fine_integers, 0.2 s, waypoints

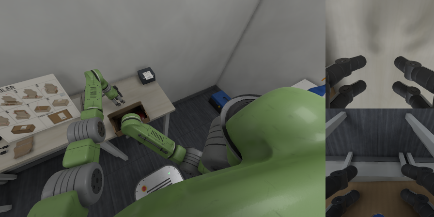R 424 -9 812, 33 2 -94, -5 100 0, 55, tips 18 -35 146, 18 35 146, -18 36 146, -18 -36 146. L 683 5 840, 8 -26 -96, 100 4 7, 35, tips 19 26 146, 18 -25 146, -18 -26 147, -18 26 146. Base. Camera 96 -33 1480, 49 -26 -83, -46 -89 0
42443,-925,81234,-655,28008,122,5455,1807,-3535,14628,1842,3520,14638,-1842,3574,14640,-1842,-3584,14640,68312,528,83999,20125,20854,-1938,3462,1859,2561,14638,1842,-2502,14640,-1842,-2573,14699,-1842,2573,14617,0,0,0

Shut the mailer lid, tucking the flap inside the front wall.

44746,-843,81162,-410,28025,83,5449,1802,-3537,14624,1842,3527,14632,-1842,3546,14638,-1842,-3566,14641,67788,1184,86092,20318,20692,-1981,3482,1860,2566,14636,1842,-2521,14642,-1842,-2560,14697,-1842,2563,14620,22,3,1
